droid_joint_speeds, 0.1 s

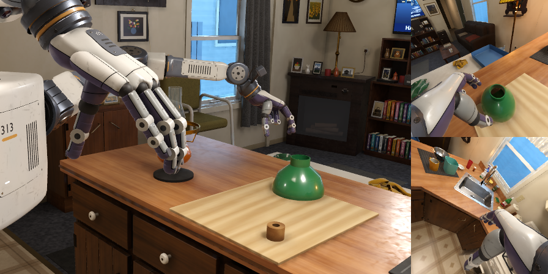R joints 2 124 27 110 112 -69 34, 459 -335 1294, 0 0 -100, 100 0 0, 96, tips 15 -12 123, 21 106 124, 4 106 125, -13 107 122, -28 104 102. L joints -47 108 36 61 114 -42 28, 608 653 1099, 28 -32 -90, -76 -65 0, 79, tips 15 0 125, 24 -94 126, 6 -94 125, -10 -40 66, -22 -39 60. Torso joints 719. Base. Camera 636 -831 1449, -17 95 -25, 98 18 3

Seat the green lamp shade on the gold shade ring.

[0.01, -0.01, 0.00, 0.01, 0.00, -0.01, 0.00, 0.00, 0.000, 0.000, 0.000, 0.000, 0.000, 0.000, 0.000, 0.000, 0.000, 0.000, 0.000, 0.000, 0.000, 0.000, 0.000, -0.83, 0.61, 0.27, -0.75, 0.52, 0.02, -0.35, 0.17, 0.000, 0.000, 0.000, 0.000, 0.000, 0.000, 0.000, 0.000, 0.000, 0.000, 0.000, 0.000, 0.000, 0.000, 0.000, 0.000, 0.000, 0.000, 0.00]
